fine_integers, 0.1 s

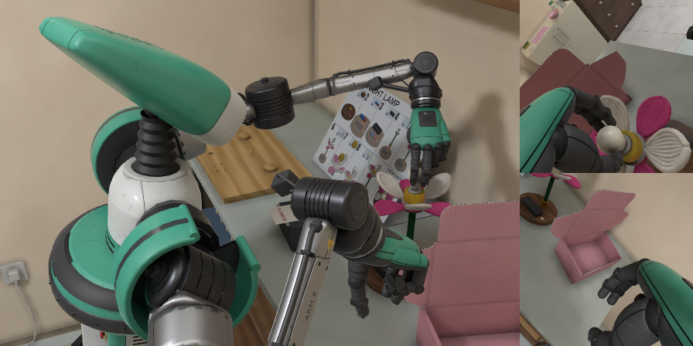R 279 -320 1135, -1 0 -100, 96 30 -1, 37, tips 15 21 124, 24 73 126, 6 73 126, -10 40 66, -21 39 60. L 587 71 1061, 0 0 -100, 40 91 0, 30, tips 14 -24 125, 25 -69 125, 5 -69 125, -10 -43 56, -22 -42 51. Base. Camera -39 -837 1649, 26 84 -47, 95 -32 -4
27889,-31951,113523,-18627,-25262,108,3712,1514,2050,12442,2375,7272,12550,620,7253,12550,-966,4012,6572,-2148,3928,5954,58726,7097,106091,6477,30738,-70,3033,1421,-2356,12466,2461,-6902,12517,525,-6875,12544,-977,-4304,5618,-2203,-4221,5090,0,0,0

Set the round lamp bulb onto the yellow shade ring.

27854,-31945,113511,-18628,-25263,107,3726,1485,2031,12458,2436,7195,12568,623,7249,12554,-969,4004,6569,-2132,3930,5962,58747,7085,106154,4859,31034,-69,3749,1421,-1856,12466,2361,-7402,12517,525,-7475,12543,-977,-4204,5718,-2139,-4140,5158,-4,-3,0
